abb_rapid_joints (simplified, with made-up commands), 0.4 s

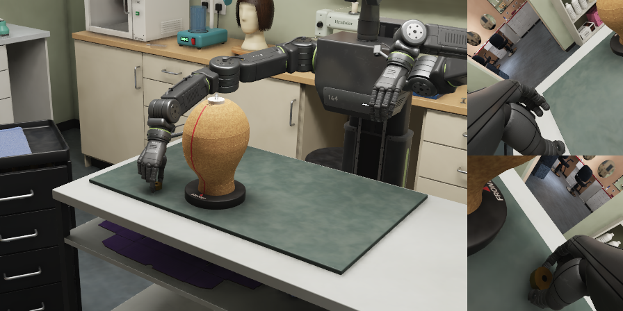R joints 85 25 -98 34 106 -45 -16, 736 -253 885, -1 0 -100, 94 34 -1, 19, tips 13 19 105, 13 65 106, 5 37 63, -8 34 56, -18 33 50. L joints 142 64 -117 121 -92 75 -123, 470 243 1122, 0 -1 -100, -100 -1 0, 45, tips 13 -10 104, 18 -68 105, 3 -68 106, -11 -69 102, -23 -70 91. Torso joints 675. Base. Camera 1912 843 1591, -76 -54 -36, -59 81 2
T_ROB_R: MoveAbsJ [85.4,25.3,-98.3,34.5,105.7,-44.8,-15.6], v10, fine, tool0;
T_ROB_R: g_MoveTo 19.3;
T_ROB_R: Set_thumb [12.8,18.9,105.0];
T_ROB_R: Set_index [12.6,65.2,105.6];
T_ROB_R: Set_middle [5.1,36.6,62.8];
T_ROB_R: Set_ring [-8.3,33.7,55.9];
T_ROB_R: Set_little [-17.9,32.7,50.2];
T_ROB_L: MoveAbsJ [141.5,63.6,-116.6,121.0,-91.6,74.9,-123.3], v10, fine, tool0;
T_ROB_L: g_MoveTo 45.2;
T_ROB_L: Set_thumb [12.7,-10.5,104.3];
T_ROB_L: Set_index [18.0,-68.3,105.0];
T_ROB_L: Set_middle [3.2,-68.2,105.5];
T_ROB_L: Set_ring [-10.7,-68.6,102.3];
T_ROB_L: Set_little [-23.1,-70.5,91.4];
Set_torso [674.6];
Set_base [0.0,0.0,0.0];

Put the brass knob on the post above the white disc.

T_ROB_R: MoveAbsJ [85.2,25.1,-98.3,34.1,105.8,-44.9,-15.8], v10, fine, tool0;
T_ROB_R: g_MoveTo 1.5;
T_ROB_R: Set_thumb [12.8,23.5,104.2];
T_ROB_R: Set_index [12.4,57.5,105.7];
T_ROB_R: Set_middle [5.1,36.6,62.9];
T_ROB_R: Set_ring [-8.6,33.6,55.4];
T_ROB_R: Set_little [-18.0,32.8,49.8];
T_ROB_L: MoveAbsJ [141.5,63.5,-116.6,121.0,-91.6,74.9,-123.3], v10, fine, tool0;
T_ROB_L: g_MoveTo 45.1;
T_ROB_L: Set_thumb [12.8,-10.2,104.1];
T_ROB_L: Set_index [17.9,-69.0,104.9];
T_ROB_L: Set_middle [3.1,-68.7,105.4];
T_ROB_L: Set_ring [-10.5,-68.4,102.3];
T_ROB_L: Set_little [-23.1,-70.6,91.4];
